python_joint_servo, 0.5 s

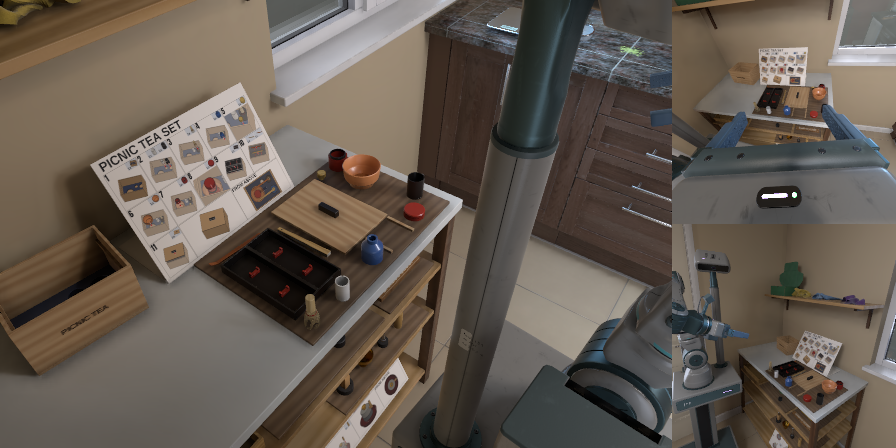R joints 91 8 89 110 54 98 66, 368 140 492, -31 87 -37, 94 33 -3, 110. Torso joints 596. Base. Camera -440 11 892, 53 51 -68, 68 -74 -3
arm.servo_j([1.582, 0.146, 1.552, 1.927, 0.940, 1.716, 1.148])
arm.gripper.move(0.110)
torso.move(0.596)
base.move(0.000, 0.000, 0.000)

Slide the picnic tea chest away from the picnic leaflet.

arm.servo_j([1.572, 0.148, 1.546, 1.926, 0.940, 1.712, 1.150])
base.move(0.040, 0.005, 0.231)
